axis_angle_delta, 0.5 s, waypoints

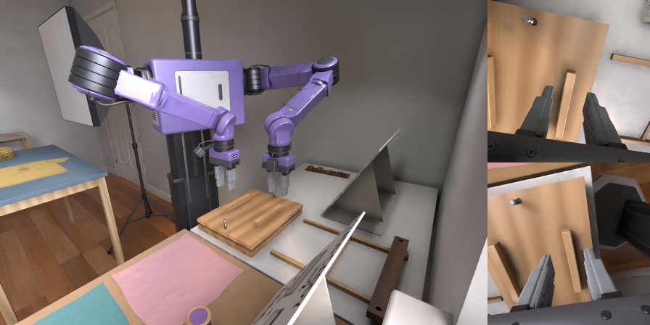R 294 -17 920, 0 0 -100, -95 -32 0, 40. L 393 126 900, 0 0 -100, 95 32 0, 40. Base. Camera 954 -328 1239, -82 48 -32, 51 86 -3

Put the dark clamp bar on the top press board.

right position: 0.0 -0.1 0.0
left position: 0.1 0.0 0.0
base: 0.0 0.0 -6.6
